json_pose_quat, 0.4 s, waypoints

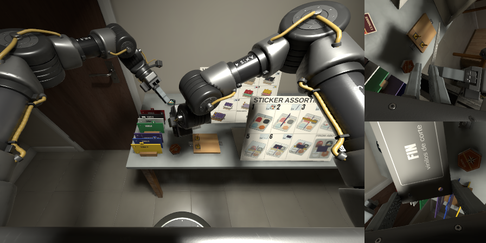R 494 32 166, 49 30 -82, -79 -23 -56, 84. L 580 70 222, -36 -61 -71, -67 -36 65, 14. Base. Head 0 50. Camera 127 0 617, 64 0 -77, 0 -100 0
{"right": {"position": [0.494, 0.032, 0.166], "rotation": [0.280, -0.775, 0.555, -0.118], "gripper": 0.084}, "left": {"position": [0.580, 0.070, 0.222], "rotation": [0.381, 0.825, -0.416, -0.024], "gripper": 0.014}, "base": [0.000, 0.000, 0.000], "head": [0.002, 0.872]}

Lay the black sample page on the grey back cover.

{"right": {"position": [0.495, -0.023, 0.118], "rotation": [0.170, -0.762, 0.623, -0.056], "gripper": 0.075}, "left": {"position": [0.611, 0.138, 0.150], "rotation": [0.249, 0.758, -0.594, 0.102]}}
